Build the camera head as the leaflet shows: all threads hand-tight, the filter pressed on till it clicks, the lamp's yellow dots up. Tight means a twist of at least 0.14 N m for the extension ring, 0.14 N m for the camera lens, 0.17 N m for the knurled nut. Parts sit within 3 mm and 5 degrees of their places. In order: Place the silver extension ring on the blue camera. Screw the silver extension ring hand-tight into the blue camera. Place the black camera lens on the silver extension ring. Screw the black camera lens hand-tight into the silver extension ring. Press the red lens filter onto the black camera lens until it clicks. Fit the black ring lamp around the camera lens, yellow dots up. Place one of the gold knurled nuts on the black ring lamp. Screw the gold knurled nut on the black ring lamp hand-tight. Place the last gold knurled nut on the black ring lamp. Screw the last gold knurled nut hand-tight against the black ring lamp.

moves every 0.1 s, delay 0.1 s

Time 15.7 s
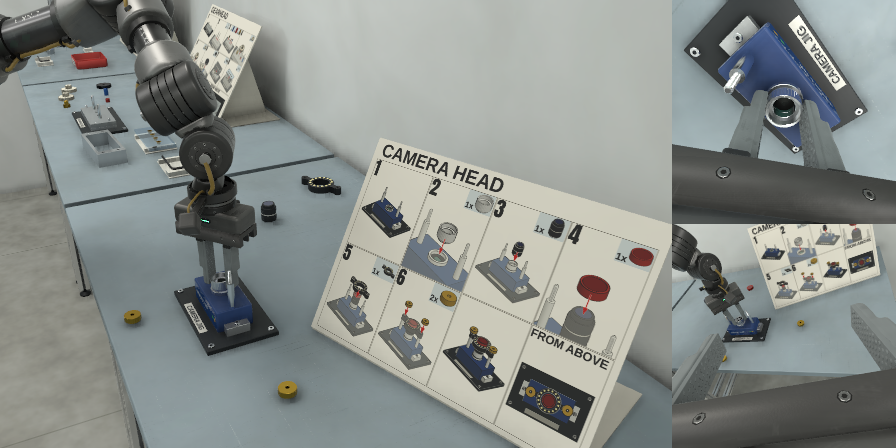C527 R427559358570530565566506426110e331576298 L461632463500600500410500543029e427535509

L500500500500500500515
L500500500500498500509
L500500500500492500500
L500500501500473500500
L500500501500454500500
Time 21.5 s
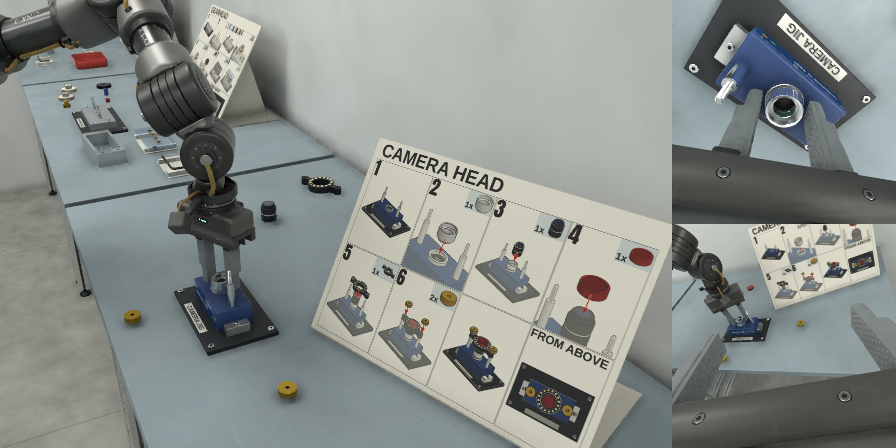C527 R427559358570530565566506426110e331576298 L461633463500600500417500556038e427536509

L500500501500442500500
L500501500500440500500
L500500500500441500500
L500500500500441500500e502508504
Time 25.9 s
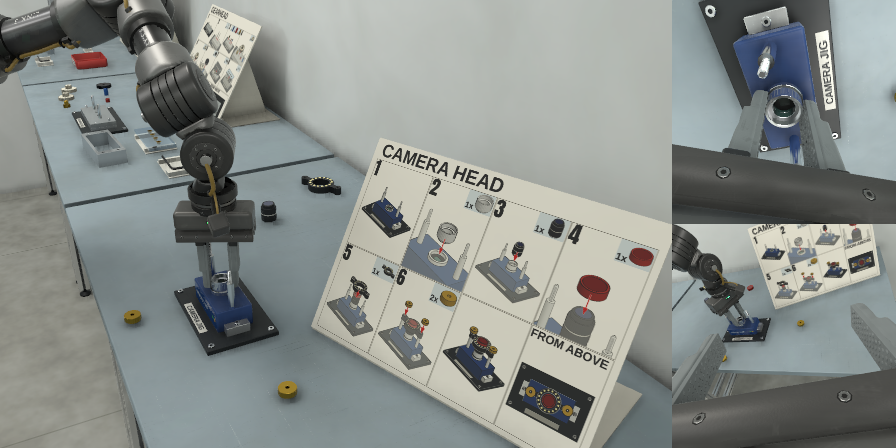C527 R427559357570530565566506426110e331576298 L461633463500600500401500510029e427536509

L500500500500535500500
L500500501500513500500
hold
hold
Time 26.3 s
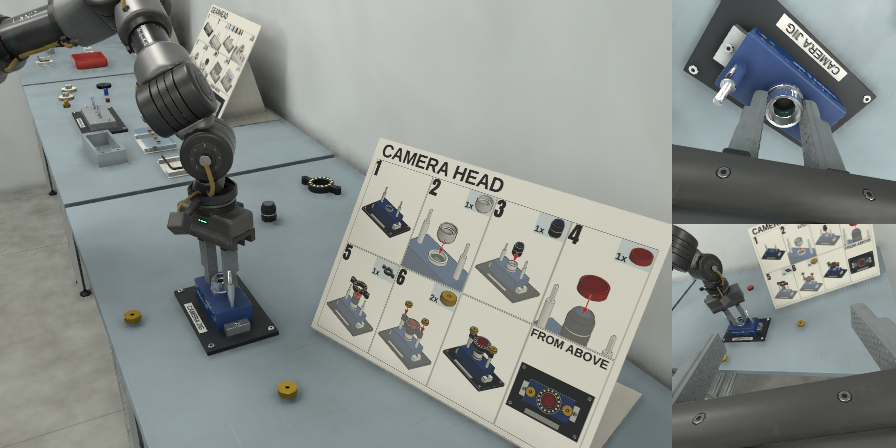C527 R427559357570530565566506426110e331576298 L461633463500600500420500559029e427535508

L500500500500498500514
L500500500500492500509
L500500500500472500500
L500500500500452500500
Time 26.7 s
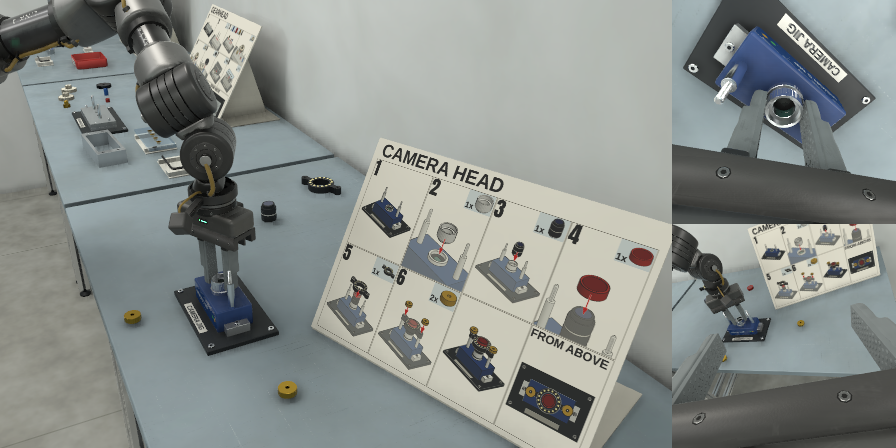C527 R427559358570530565566506426110e331576298 L461633463500600500417500556037e427535508

L500500500500442500500
L500500500500440500500
L500500501500441500500
L500500500500441500500
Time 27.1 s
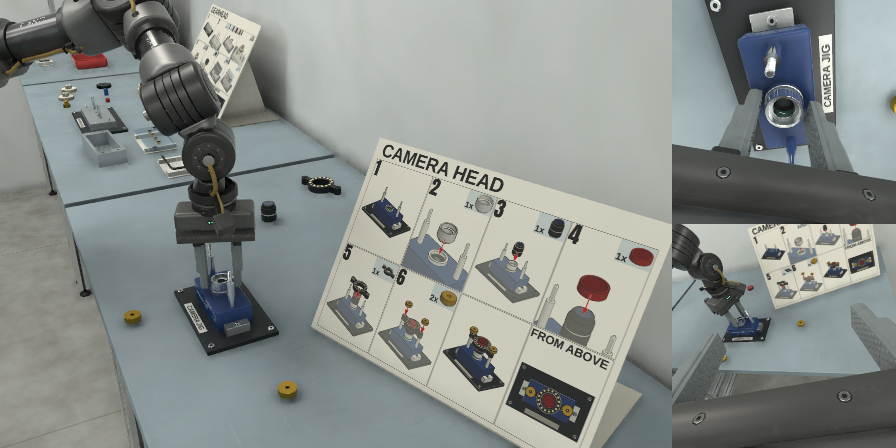C527 R427559358570530565566506426110e331576298 L461633463500600500402500481038e429540511

L500500500500440500500e502507502
L500500500500441500500e501503501
L500499500500440500500e500499500
L499500500500441500500e500499499
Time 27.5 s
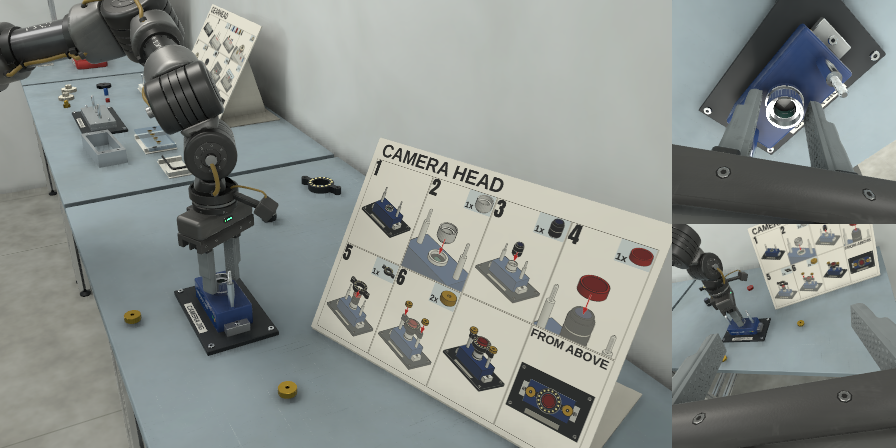C527 R427559358570530565566506426110e331576298 L461633463500600500452500412038e430544513

L499500501501440500500e500501500
L500500501500441500500e500500499
L500500500500440500500e500500499
L500499500500441500500e500500499
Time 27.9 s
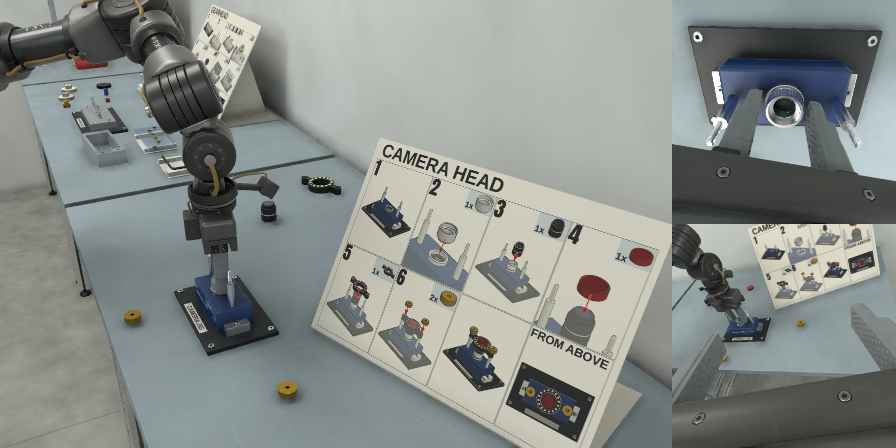C527 R427559358570530565566506426110e331576298 L461633463500600500537500407038e430544513

L500500500500440500500e500499499
L500500500500440500500e500500500
L500500500500441500500e500500500
L500500501500441500500e500501500
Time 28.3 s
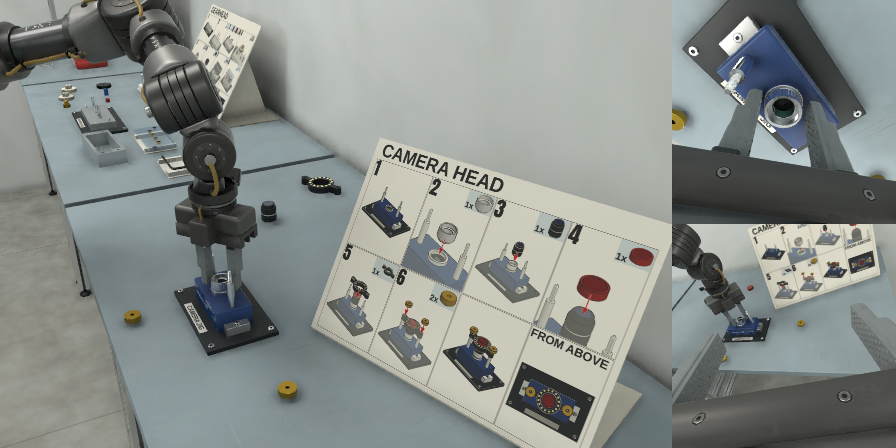C527 R427559358570530565566506426110e331576298 L461633463500600500595500469038e430544513

L500500500500441500500e500500500
L499500500500440500500e499497500
L499500500500440500500e500500500
L500500500500445500462e500500500
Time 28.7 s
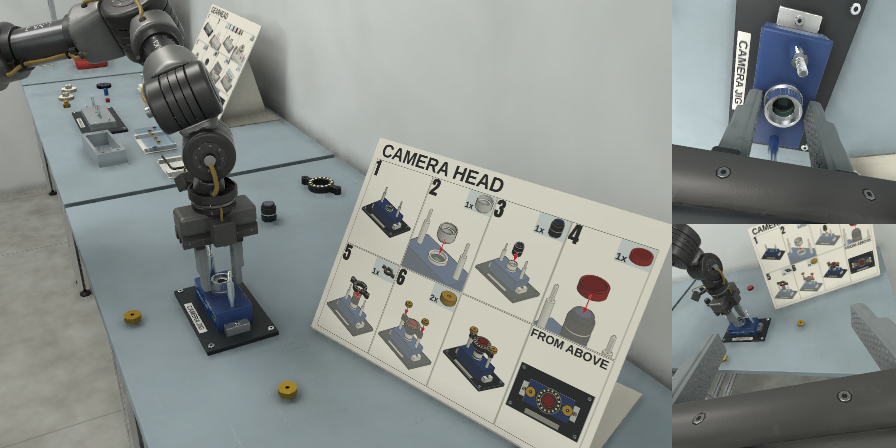C527 R427559358570530565566506426110e331576298 L461633463500600500584500554038e430544512

L501500500500467500500
L500499500500495500500
L500500501500525500500
L500500501500548500500e496488497
